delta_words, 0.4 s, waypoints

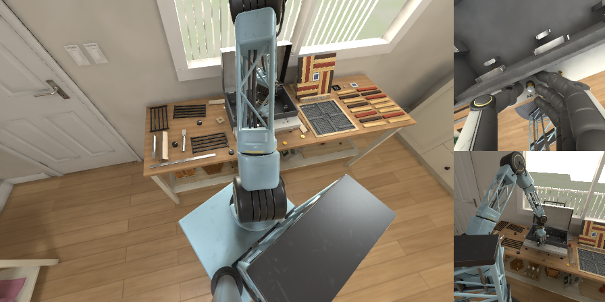R 195 811 710, -1 100 0, 96 1 -27, 22, tips 0 -24 176, 30 21 178, 0 22 178, -30 21 178. Base. Camera 954, 0 85 53, 100 0 0

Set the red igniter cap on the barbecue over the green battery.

R right 6 up 67 near 10 cw 4 open 17t500491500i500509500m500508500r500509500
